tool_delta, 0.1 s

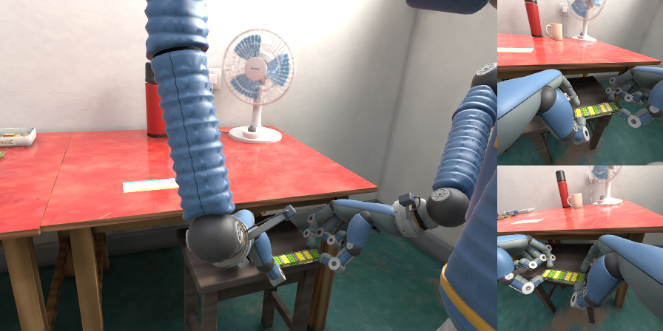R 198 487 710, -61 77 -16, -34 -7 94, 19, tips 30 43 176, 31 107 178, 11 70 109, -18 67 97. L 82 488 667, 53 81 26, 35 7 -93, 19, tips 29 -44 177, 31 -107 179, 11 -71 108, -19 -66 96. Camera 926, 2 35 94, 100 -6 0

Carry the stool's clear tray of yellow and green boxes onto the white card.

R504493495500500500497t500503499i500498499m500500500r500500500 L504507495500500500484t500497499i501503499m500500502r500500500
